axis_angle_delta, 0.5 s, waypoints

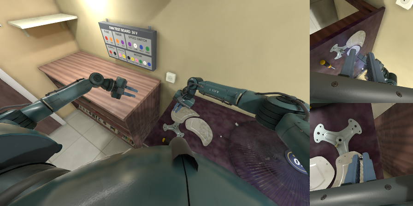R 526 -32 874, -14 32 -94, 33 91 26, 8. L 530 227 964, 36 -71 -60, 55 -36 75, 23. Base. Head 11 49. Camera 106 16 1396, 65 13 -75, 20 -98 0

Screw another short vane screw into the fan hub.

right position: 1.1 -1.6 -5.5; rotation: -0.34 -0.39 0.86 33.2; gripper: 0.5
left position: 1.3 7.0 -0.2; rotation: 0.86 -0.44 -0.27 39.8
base: 0.0 0.0 0.0
head: 0.0 -0.2
